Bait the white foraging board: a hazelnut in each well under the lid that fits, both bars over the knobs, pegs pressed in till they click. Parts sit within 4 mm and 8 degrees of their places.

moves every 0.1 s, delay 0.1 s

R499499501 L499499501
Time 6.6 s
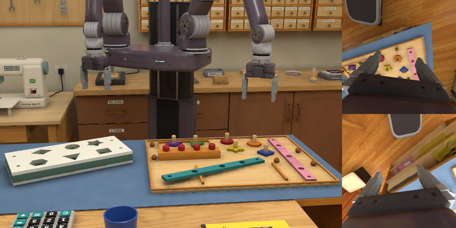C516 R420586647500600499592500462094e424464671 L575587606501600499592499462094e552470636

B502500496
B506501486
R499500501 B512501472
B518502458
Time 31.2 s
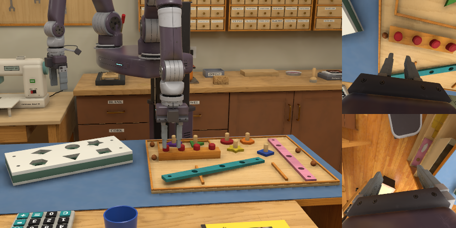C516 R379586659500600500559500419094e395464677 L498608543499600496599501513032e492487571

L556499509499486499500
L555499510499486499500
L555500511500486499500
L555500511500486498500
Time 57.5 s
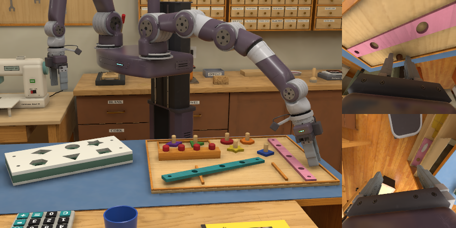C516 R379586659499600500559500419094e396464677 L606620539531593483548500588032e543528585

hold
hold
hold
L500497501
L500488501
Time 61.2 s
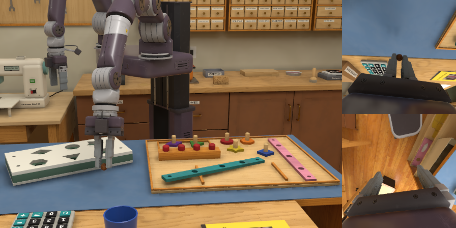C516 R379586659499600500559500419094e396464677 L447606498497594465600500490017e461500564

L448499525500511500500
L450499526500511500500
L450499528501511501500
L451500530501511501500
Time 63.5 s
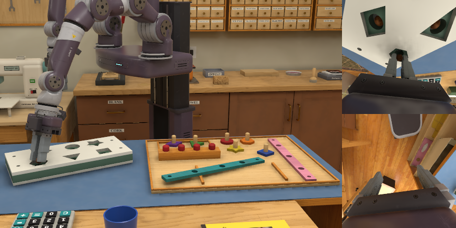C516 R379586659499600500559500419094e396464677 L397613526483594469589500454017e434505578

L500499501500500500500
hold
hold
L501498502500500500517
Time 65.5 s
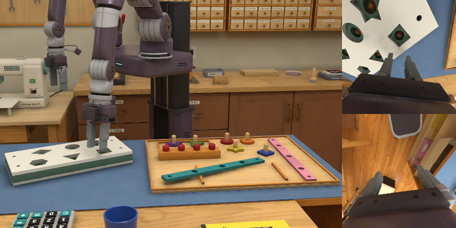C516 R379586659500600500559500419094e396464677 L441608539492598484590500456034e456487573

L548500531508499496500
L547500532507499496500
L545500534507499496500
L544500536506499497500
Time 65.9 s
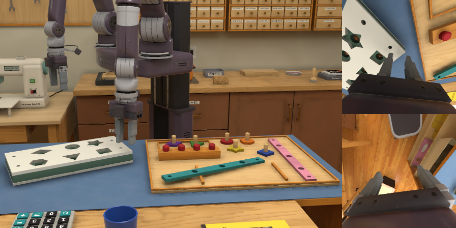C516 R379586659500600500559500419094e396464677 L462608551497600494590500457034e468483573

L542499536503498498500
L540499537
L538500539
L536500539501499500500
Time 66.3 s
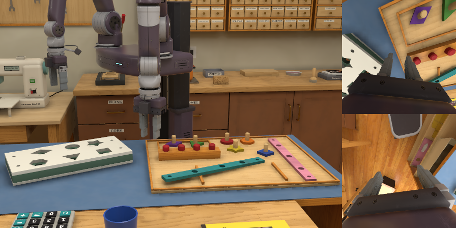C516 R379586659500600500559500419094e396464677 L480608566500600499591500459034e480481574

L532501537500499500500
L527504534
L519508525500499499500
L511510515
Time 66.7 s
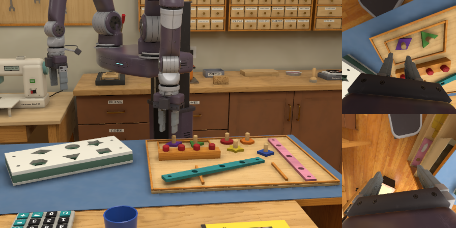C516 R379586659500600500559500419094e396464677 L494609582499600499592501460034e496482579

L505506508
L501501503
hold
hold
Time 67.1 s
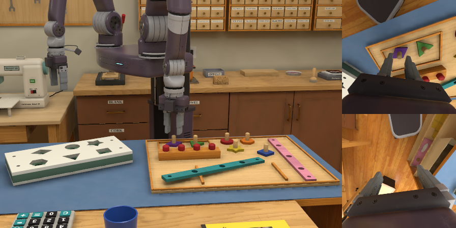C516 R379586659499600500559500419094e396464677 L497612586499600499592500461034e500485579

L501509501500500499500
L501518500
L500518500
L500512501
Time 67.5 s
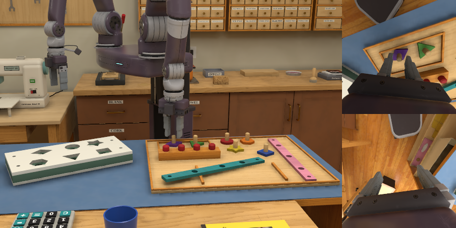C516 R379586659499600500559500419094e396464677 L498616586501600500592499461034e501490577

L500506501
L500501501500500500500
Le502501489
Re500500501 Le503501490
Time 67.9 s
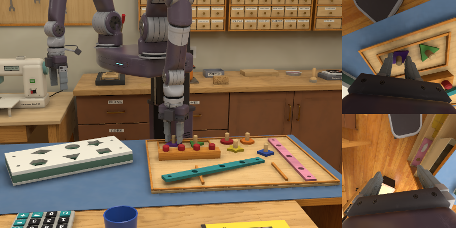C516 R379586659499600500559500419094e396464677 L498620585501600500592499461034e501494575

hold
hold
L500499501500500500466
hold
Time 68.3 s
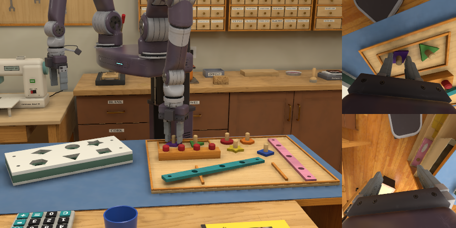C516 R379586659499600500559500419094e396464677 L498620585501600500592499461034e502494573

hold
hold
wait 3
L500498501
L500491501
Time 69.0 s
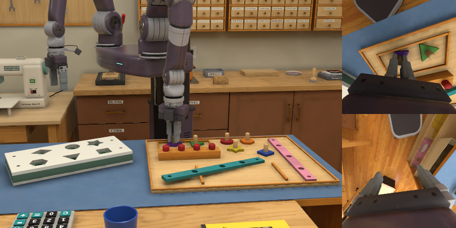C516 R379586659499600500559500419094e396464677 L498620585501600500592500461014e502494573

L499481501
L496470499
L493463494
L482469483500499500500
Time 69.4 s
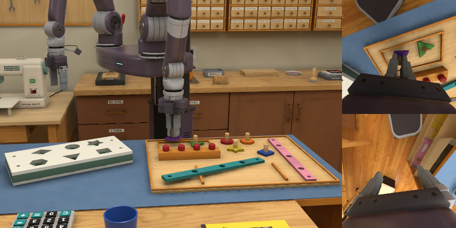C516 R379586659499600500559500419094e396464677 L497612585501600500592499461014e500486576

L470479472
L462488467
L461494467500499501500
L468497475
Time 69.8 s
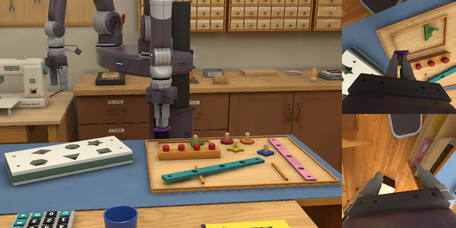C516 R379586659499600500559500419094e396464677 L485602575501600500592499462013e484475578

L477497483
L483497486
L484497488
L483498488500499500500
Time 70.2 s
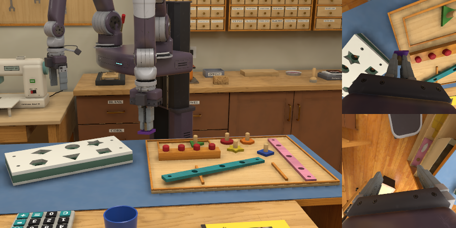C516 R379586659499600500559500419094e396464677 L474602566500600500593500463013e475475575

L483499490
L484499491
L485498492
L485498493
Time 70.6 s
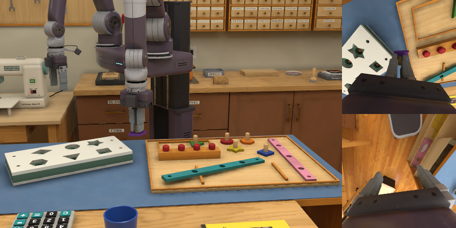C516 R379586659499600500559500419094e396464677 L467602561500600500593500464013e469476573

L484499494
L483499492499499500500
L474499489
L461500485
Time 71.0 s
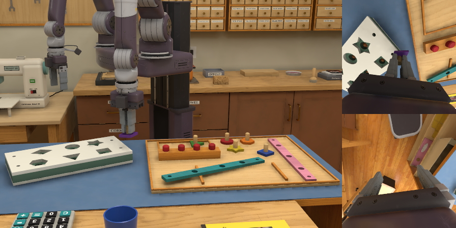C516 R379586659499600500559500419094e396464677 L459601558500600500593500464013e464476573

L452500484500499501500
L449499486
L449499489500499501500
L448499491
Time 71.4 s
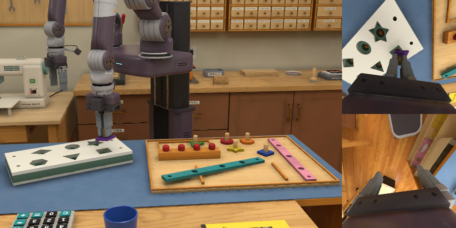C516 R379586659499600500559500419094e396464677 L440602551501600500594499465013e452480575

L448499494499499501500
L447499496
L447500499500499501500
L448502501
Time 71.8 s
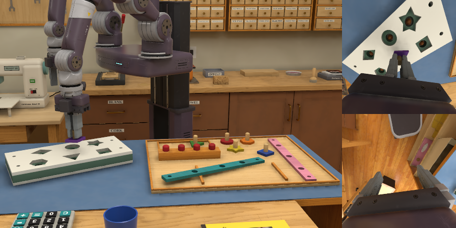C516 R379586659499600500559500419094e396464677 L417602547501600499594499467013e439486578

L452506502500499502500
L458510504
L472513503
L489516502
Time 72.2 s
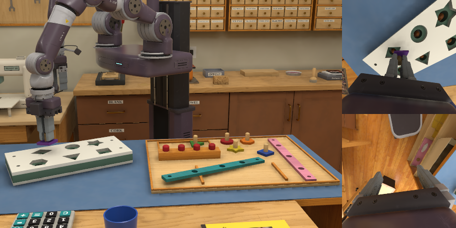C516 R379586659499600500559500419094e396464677 L396604548500600500595500468013e428495581

L498513501
hold
hold
hold
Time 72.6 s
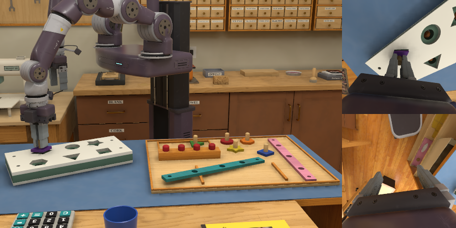C516 R379586659499600500559500419094e396464677 L393610548499600500595501468013e426500580

L501500501
L501501501500500499500
L501503501
L500505501
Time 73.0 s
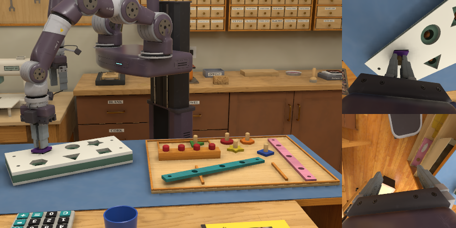C516 R379586659499600500559500419094e396464677 L393610548500600500595500468013e426500580

L500506501
L501506501
L501504501
hold
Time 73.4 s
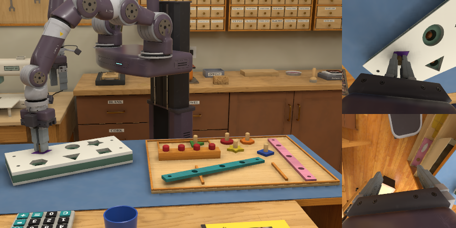C516 R379586659499600500559500419094e396464677 L393613548500600500595500468013e426503580

hold
L501499501500500500521
hold
hold
hold
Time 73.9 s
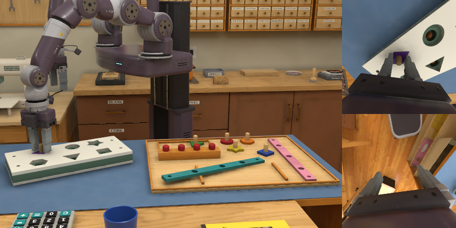C516 R379586659500600500559500419094e396464677 L393613548500600500595500468034e426503580

L500497501
L502488501
L507480501500499500500
L523480500500498500500
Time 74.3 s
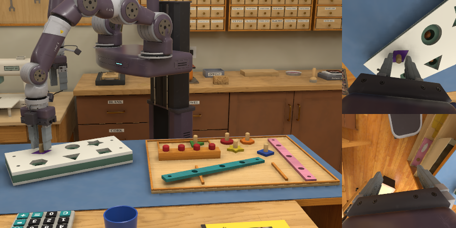C516 R379586659500600500559500419094e396464677 L393610548500600500595500468034e426501580

L540485500500497500500
L551491500500496500500
L555496500500496500500
L556498500500496499500
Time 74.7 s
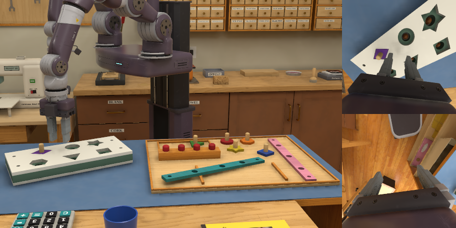C516 R379586659500600500559500419094e396464677 L411605548499600500596501473034e434490578

L557499501500496499500
L557499502500497499500
L556499502500497499500
L556499503500496499500
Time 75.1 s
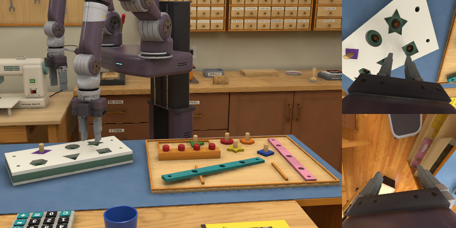C516 R379586659500600500559500419094e396464677 L435605548499600500598501478034e448484574

L557500503500496499500
L557500504500496499500
L556499504500496499500
L556499505500496499500
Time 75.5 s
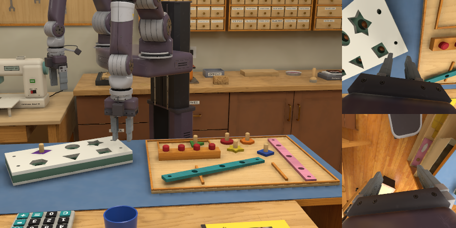C516 R379586659500600500559500419094e396464677 L460605549499600500599501484034e463481570

L556499505500496499500
L556499506500496499500
L556499506500496499500
L556499506500496499500
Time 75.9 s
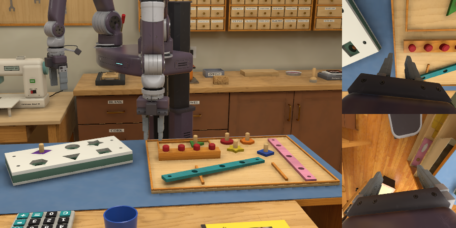C516 R379586659500600500559500419094e396464677 L481605550499600500599501489034e481480569

L557499507500496499500
L557499508500496499500
L556499508500496499500
L556499508500496499500
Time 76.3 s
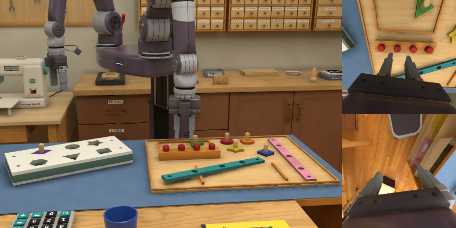C516 R379586659500600500559500419094e396464677 L508605553499600500600501496034e500480572

L556500509500496499500
L556500509499496499500
L556499509500496499500
L556499510500496498500
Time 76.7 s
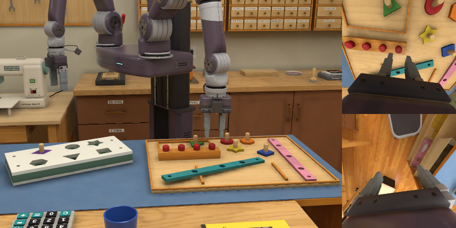C516 R379586659500600500559500419094e396464677 L533605556499600499600501502034e517482578

L556500510500496498500
L556501511500496499500
L555501511500497499500
L551505511500497499500
